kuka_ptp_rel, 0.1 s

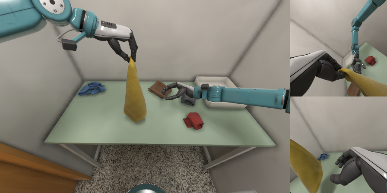R joints 91 57 -114 94 17 21 134, 528 -152 974, -14 90 -40, 99 15 -1, 34, tips 15 22 124, 21 71 126, 4 72 125. L joints 115 36 -91 93 125 -44 -32, 516 12 1188, 18 -32 -93, -13 93 -34, 0, tips 16 -39 125, 21 -53 126, 4 -47 126. Torso joints 309. Base. Head -5 46. Camera 148 -7 1366, 69 -6 -72, -9 -100 0

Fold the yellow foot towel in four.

R: PTP_REL {A1 -0.01, A2 -0.07, A3 -0.01, A4 -0.10, A5 0.01, A6 0.03, A7 0.03}
R: GRIP(34.6)
L: PTP_REL {A1 -1.45, A2 -0.79, A3 1.81, A4 -2.12, A5 1.87, A6 -2.77, A7 -3.86}
